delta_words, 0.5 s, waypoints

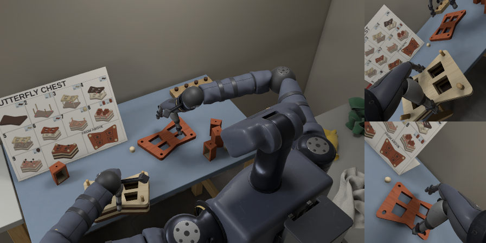R -40 1058 1050, -1 100 0, -67 -1 74, 96, tips 15 -12 123, 24 106 124, 6 106 125, -10 40 66, -21 39 60. L -205 1085 754, 0 100 0, 20 0 -98, 96, tips 15 12 123, 24 -106 124, 7 -106 126, -10 -40 66, -21 -39 60. Base. Camera 1147, 1 71 71, 100 -1 0

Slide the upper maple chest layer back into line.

R right 0t500500500i500499500m500500500r500500500l500500500 L right 0 close 13t500498501i499503501m500509500r500500500l500500500 B500500500
